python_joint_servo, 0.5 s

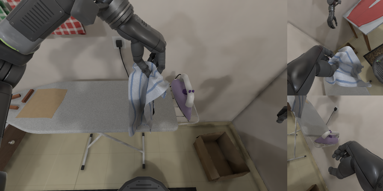R joints 104 117 -102 105 129 -62 -63, 281 -499 1081, 21 17 -96, 74 62 27, 29, tips 15 25 125, 21 69 125, 4 69 125, -12 69 122, -28 71 109. L joints 94 26 -59 106 107 -83 -5, 340 -13 1259, 0 0 -100, 0 100 0, 0, tips 20 -52 120, 22 -65 125, 5 -41 121, -12 -51 122, -28 -53 109. Torso joints 384. Base. Head 0 49. Camera 68 -3 1478, 66 0 -75, 0 -100 0
right.servo_j([1.819, 2.050, -1.782, 1.830, 2.245, -1.084, -1.093])
right.gripper.move(0.029)
right.move_thumb(0.015, 0.025, 0.125)
right.move_index(0.021, 0.069, 0.125)
right.move_middle(0.004, 0.069, 0.125)
right.move_ring(-0.012, 0.069, 0.122)
right.move_little(-0.028, 0.071, 0.109)
left.servo_j([1.639, 0.451, -1.038, 1.846, 1.867, -1.448, -0.086])
left.gripper.move(0.000)
left.move_thumb(0.020, -0.052, 0.120)
left.move_index(0.022, -0.065, 0.125)
left.move_middle(0.005, -0.041, 0.121)
left.move_ring(-0.012, -0.051, 0.122)
left.move_little(-0.028, -0.053, 0.109)
torso.move(0.384)
base.move(0.000, 0.000, 0.000)
head.move(0.000, 0.851)

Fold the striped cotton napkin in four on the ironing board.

right.move_thumb(0.015, 0.024, 0.125)
right.move_middle(0.004, 0.069, 0.126)
left.servo_j([1.576, 0.450, -1.081, 1.966, 1.780, -1.369, 0.001])
left.move_thumb(0.020, -0.076, 0.104)
left.move_index(0.020, -0.044, 0.118)
left.move_middle(0.005, -0.037, 0.119)
head.move(0.003, 0.851)
